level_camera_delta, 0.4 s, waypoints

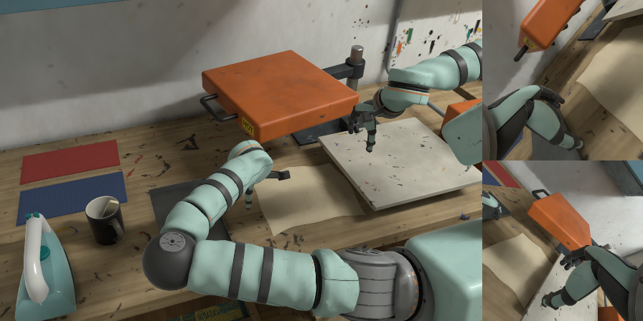R 261 578 826, 0 100 0, -30 0 96, 60, tips 13 3 105, 18 75 106, 3 75 105. L -1 738 819, 0 100 1, 27 1 -96, 66, tips 13 0 105, 18 -79 105, 3 -78 105. Camera 832, -1 61 79, 100 1 0

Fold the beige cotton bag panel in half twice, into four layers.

R521584552502503500495t500504500i500499499m500498500 L560542554500500501492t500496501i500503500m500502500
